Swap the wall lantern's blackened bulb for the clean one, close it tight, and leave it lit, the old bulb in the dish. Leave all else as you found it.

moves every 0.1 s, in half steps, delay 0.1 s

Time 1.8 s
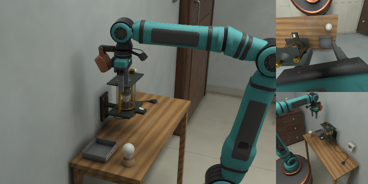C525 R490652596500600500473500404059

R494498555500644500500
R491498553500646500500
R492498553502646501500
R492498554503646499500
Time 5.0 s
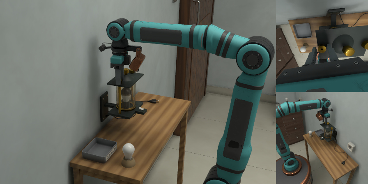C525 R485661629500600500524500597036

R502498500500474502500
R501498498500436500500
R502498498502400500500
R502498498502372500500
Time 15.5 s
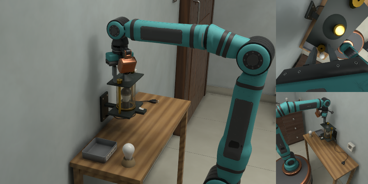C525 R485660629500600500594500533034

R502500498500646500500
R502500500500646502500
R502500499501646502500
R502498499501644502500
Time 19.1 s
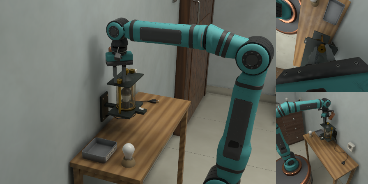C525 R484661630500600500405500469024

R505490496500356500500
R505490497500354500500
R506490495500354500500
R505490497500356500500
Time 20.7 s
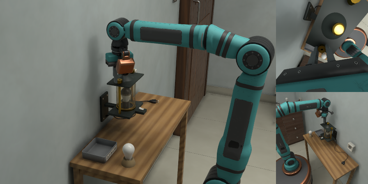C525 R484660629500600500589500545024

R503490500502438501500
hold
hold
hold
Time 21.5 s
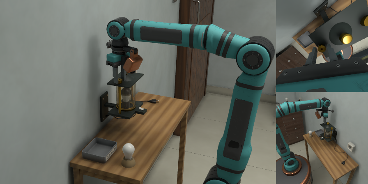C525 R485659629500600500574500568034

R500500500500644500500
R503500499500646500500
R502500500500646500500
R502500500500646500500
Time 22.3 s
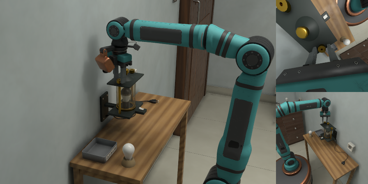C525 R484660629500600500561500421034

R503500499500646500500
R502500499500646500500
R502498498500644500500
R502498498500644500500
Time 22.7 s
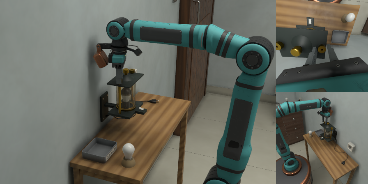C525 R485660629500600500482500402034

R502498499500644500500
R503500501500646500500
R503500500501646501500
R501500498502646501500
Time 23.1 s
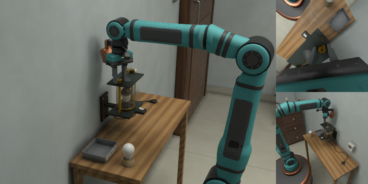C525 R485660629500600500415500447034

R501498498500644500500
R502498498500644500500
R502498500500644500500
R502500499500646500500
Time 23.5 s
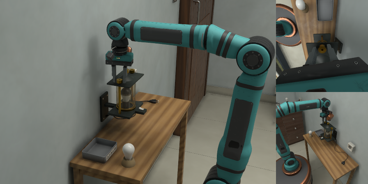C525 R484660629500600500404500528034

R502500499500642500500
R502500499500608500500
R501498498500562500500
hold
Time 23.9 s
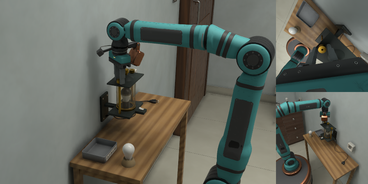C525 R484661629500600500453499588034

hold
hold
hold
R503498499500490500466
R503498499500474500500
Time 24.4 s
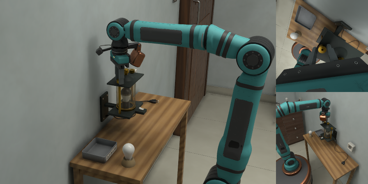C525 R484661629500600500462500593034

R503498499500436500500
R504498497500400500500
R504496498500372500500
R504496498500360500500
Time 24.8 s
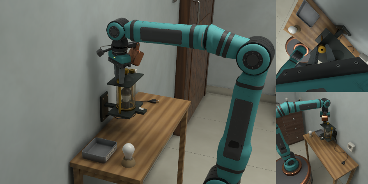C525 R484661629500600500438499578024

R503494497500356500500
R504494498500356500500
R503492497500356500500
R504492498500356500500
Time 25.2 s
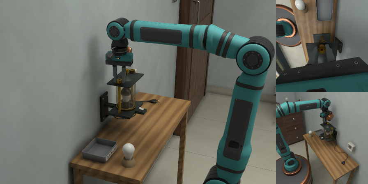C525 R484661629500600500400500509024

R504490498500356500500
R503490497500356500500
R504488498500356500500
R503488497500356500500
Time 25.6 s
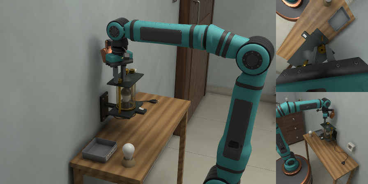C525 R484661629500600500425500433024

R503488498500356500500
R504488498502356499500
R503488497502356500500
R504488498500356500500
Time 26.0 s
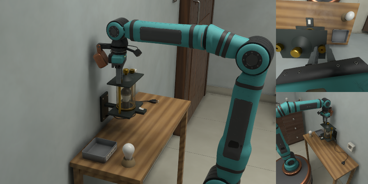C525 R484661629500600500498500400024

R503488496500356500500
R503488497500356500500
R504488498500356500500
R503488497500356500500
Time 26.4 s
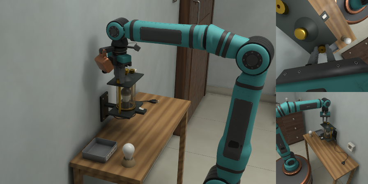C525 R484660629500600500572500431024

R503488498500358500500
R503488497500358500500
R504488497500358500500
R504488498500356500500
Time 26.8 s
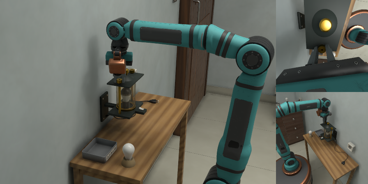C525 R484660629500600500600500506024

R503488497500360500500
R504488497500394500500
R504490498500438500500
hold
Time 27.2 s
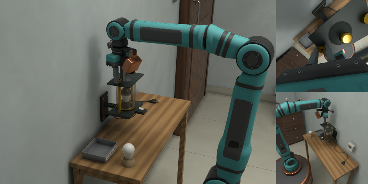C525 R484660629500600500567500574024

R503490498
hold
hold
R503490498500546500510
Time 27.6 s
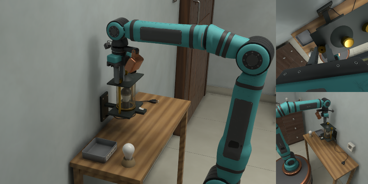C525 R484660629500600500559500581024

R503490498500594500500
R503490498500632500500
R501498499500642500500
R500500500500644500500
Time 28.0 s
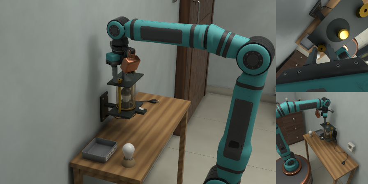C525 R485659629500600500586500552034

R503500499499644502500
R502500500500646502500
R502500500500646502500
R502498499500646500500
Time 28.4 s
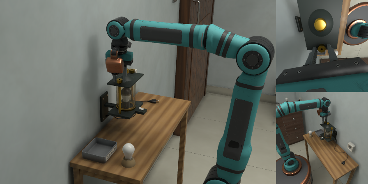C525 R485660629500600500596500472034

R502498499500644500500
R502498499500644500500
R501500498500644500500
R503500499499646502500
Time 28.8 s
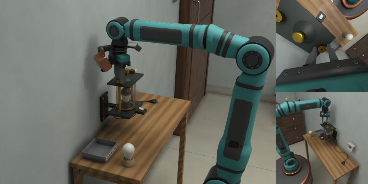C525 R484660629500600500543500410034

R502500499500646502500
R502498498500646502500
R502498498500644500500
R502498499500644500500
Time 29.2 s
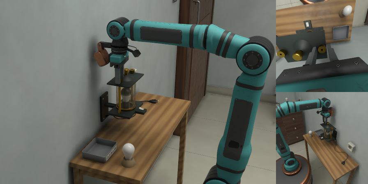C525 R484660629500600500462499408034

R503498501502644499500
R503500500501646499500
R503500499500646500500
R501500498500646500500
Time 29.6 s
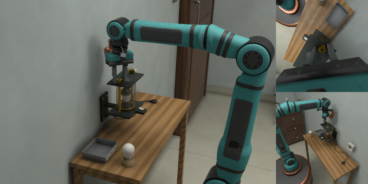C525 R485660629500600500406500466034

R502498498500644500500
R502498498500644500500
R502498499500644500500
R502498499500642500500
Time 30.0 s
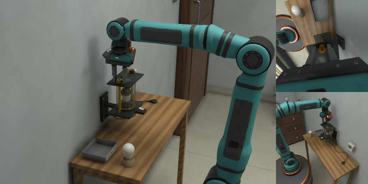C525 R484660629500600500412500547034

R502498499500608500500
R501498498500562500500
R503498499500524500500
hold
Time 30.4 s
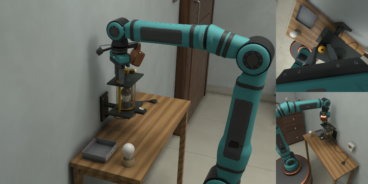C525 R484660629500600500460500592034

hold
hold
R503498499500490500466
R501498498500474500500
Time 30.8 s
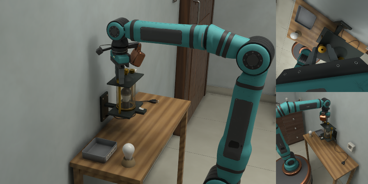C525 R485660629500600500462500593034

R501498498500436500500
R502498496500400500500
R502498497500372500500
R502496497500360500500
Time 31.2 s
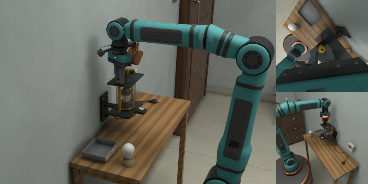C525 R484660630500600500431500572024

R503496497500356500500
R503494496500356500500
R503494497500356500500
R504492496500356500500
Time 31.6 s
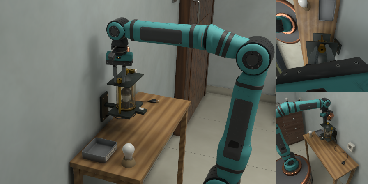C525 R484660630500600500400500499024

R504490496500356500500
R503490497500356500500
R505490496500356500500
R505490497500356500500
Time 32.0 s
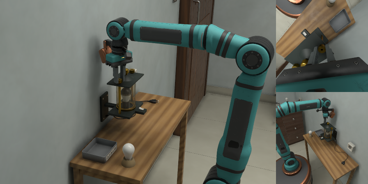C525 R484660630500600500433500426024

R505490496500356500500
R505490498500356500500
R505490497500356500500
R506490498500356500500
